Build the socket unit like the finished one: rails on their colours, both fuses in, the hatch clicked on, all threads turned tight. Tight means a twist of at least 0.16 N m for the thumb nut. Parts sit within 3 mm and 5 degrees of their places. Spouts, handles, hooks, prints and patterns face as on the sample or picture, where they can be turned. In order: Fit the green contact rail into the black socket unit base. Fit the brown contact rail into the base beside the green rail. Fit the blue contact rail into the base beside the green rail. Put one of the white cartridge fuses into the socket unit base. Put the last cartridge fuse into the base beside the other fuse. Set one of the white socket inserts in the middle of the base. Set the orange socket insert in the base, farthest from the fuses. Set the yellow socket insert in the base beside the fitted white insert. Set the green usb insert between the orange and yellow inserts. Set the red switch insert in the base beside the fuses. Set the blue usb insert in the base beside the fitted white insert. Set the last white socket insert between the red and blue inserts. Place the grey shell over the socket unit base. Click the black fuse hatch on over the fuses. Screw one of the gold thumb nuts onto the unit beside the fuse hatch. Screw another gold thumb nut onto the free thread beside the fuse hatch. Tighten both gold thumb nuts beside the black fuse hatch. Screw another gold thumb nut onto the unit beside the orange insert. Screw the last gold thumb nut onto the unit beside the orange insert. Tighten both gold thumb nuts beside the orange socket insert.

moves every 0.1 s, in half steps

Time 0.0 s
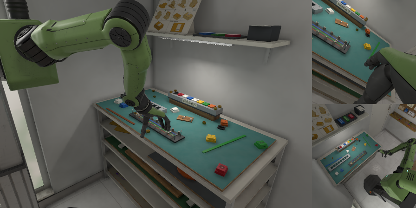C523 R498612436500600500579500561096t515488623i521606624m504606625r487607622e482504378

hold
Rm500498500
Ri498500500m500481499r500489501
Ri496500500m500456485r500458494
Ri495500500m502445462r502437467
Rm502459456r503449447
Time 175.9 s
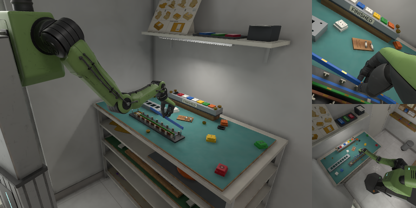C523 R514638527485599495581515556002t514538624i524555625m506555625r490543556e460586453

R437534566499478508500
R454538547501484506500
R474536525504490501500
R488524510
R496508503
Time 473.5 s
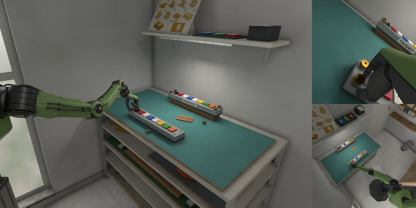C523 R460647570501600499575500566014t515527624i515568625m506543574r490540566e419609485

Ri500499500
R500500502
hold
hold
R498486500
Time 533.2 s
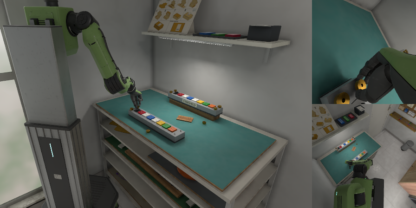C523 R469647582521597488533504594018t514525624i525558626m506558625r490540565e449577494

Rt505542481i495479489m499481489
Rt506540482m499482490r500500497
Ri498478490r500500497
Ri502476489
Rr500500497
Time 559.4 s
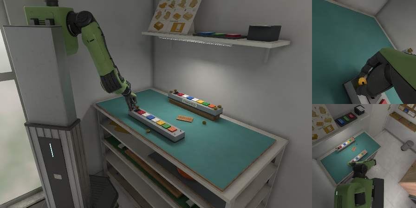C523 R459647572512599494530502595015t514531627i523563625m503560624r490540566e447571483

R500500502506512509500
R502500502509526517500
R504502499512530520500
R504502499512528520500
R506502499512528520500
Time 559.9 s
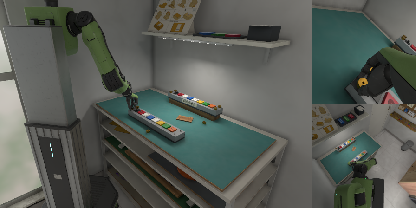C523 R458647572496600502550500587015t510532626i523562625m503562623r490540566e449569482

R506502499510528521500
R504502499512528520500
R504500501512526520500
R504500501511524518500
R504500501510522519500
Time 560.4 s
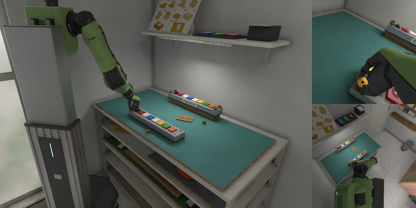C523 R459647572480597515569503572012t507535625i524563625m503560622r490540566e451567480

R502500502506516511500
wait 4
R501500504
R501500506
hold
hold
Rt507505499i498492497m501493497
Rt501500500i500499500m500499500
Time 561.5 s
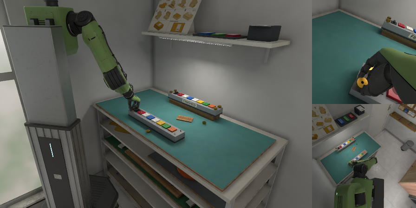C523 R459647572478596517572504569012t506534625i524562625m503559622r490540566e452566480

Rt500499500i500502500m500501500
Rt500499500i500504500m500503500
Rt501498500i500504500m500504500
Rt504491499i500508500m500510501
Rt508490498i500505500m501513502
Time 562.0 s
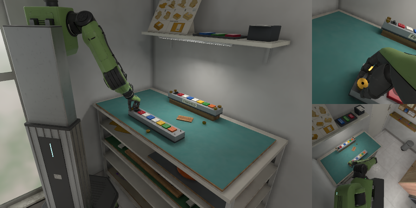C523 R459647572478596518572504569023t505528625i524568625m503564623r490540566e452566481

Rt511492498i500501500m502509502
R500498500t506499500m502508503
R500488502t502502500m502508503
R499474504t500503501m502509503
R499470504t500502500i499499500m503508502
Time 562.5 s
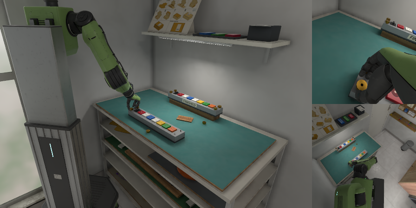C523 R459644573478596518572504569033t515524624i524569625m506574626r490540566e454565480

R500476498m501499500
R499486496t500501500m500494499
R500494498m499492499
R500498500500500500500
hold
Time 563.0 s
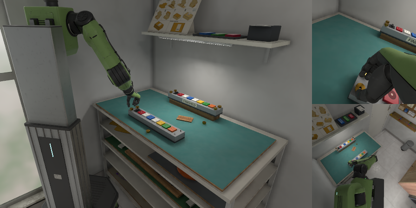C523 R459641572478596517572504569029t515525624i523568625m506569625r490540566e457562480

hold
hold
R500500498
R499500496
hold
hold
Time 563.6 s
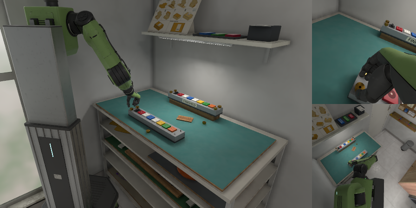C523 R459641572478596517572505569028t515525624i523568625m506569625r490540566e457562480

hold
Rt500499500i500502501m500499500
Rt500491502i499511503m499491494
Rt500478502i496525502m499478477
Rt500469500i494530499m500477462
Rt500472497i494525496m501488461
Ri495514496m501496473
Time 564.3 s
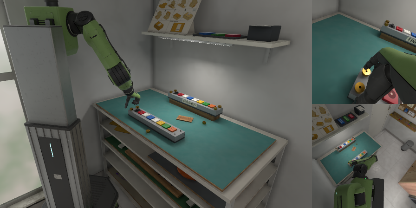C523 R459641572478596517572505569062t515495625i518600626m506544587r490540566e457562480

Rm500500488
Rm500499495
hold
R498492500t500507501i500492502
R498476500t500511501i500488502
